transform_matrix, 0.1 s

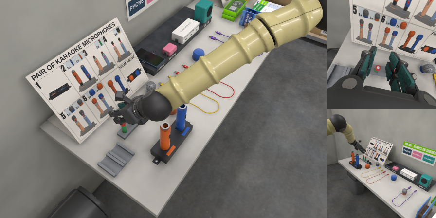R 911 197 128, 70 14 -70, 18 -98 -1, 35. Base. Camera 426 440 815, 45 -42 -79, -67 -74 1
matrix: 0.693 0.184 0.697 0.911 0.121 -0.983 0.139 0.197 0.711 -0.012 -0.704 0.128; gripper: 0.035
base: 0.000 0.000 0.000

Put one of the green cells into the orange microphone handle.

matrix: 0.695 0.183 0.696 0.914 0.125 -0.983 0.134 0.196 0.708 -0.006 -0.706 0.116
